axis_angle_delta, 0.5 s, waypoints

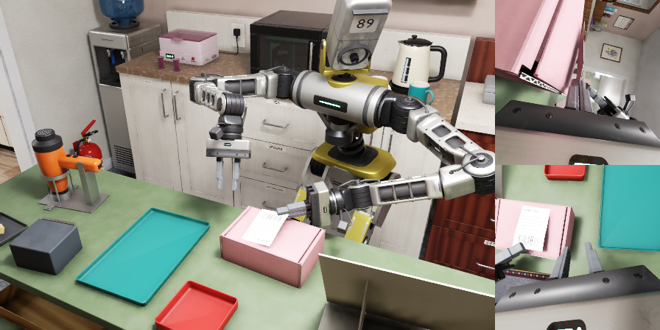R 543 -40 148, 39 25 -89, 52 -85 -1, 28. L 497 103 99, 75 -65 -12, 9 -8 99, 0. Base. Camera 1250 639 770, -66 -57 -50, -65 76 -2

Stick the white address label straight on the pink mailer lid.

right position: 4.2 11.7 -1.7; rotation: -0.07 0.09 -0.99 15.8
left position: 0.0 0.0 0.0; gripper: 0.0
base: 0.0 0.0 0.0
